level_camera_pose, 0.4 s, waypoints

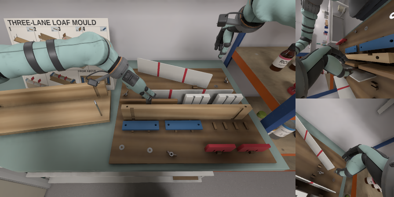R 242 239 412, -2 100 1, 16 -1 99, 36, tips 13 15 104, 17 64 105, 3 63 105. L -11 341 309, 31 88 37, -77 1 64, 28, tips 12 -19 104, 18 -59 105, 3 -60 105. Base. Head 0 40. Camera 466, 0 76 64, 100 0 0
R561560353498600501516499599036t500500500i500500500m500500500 L497585327531588537423501564028t500500500i500500500m500500500 B500500500 E500500

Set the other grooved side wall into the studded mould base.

R568559353500600500517500598036i500501500m500501500 L520585324544588515469500595028
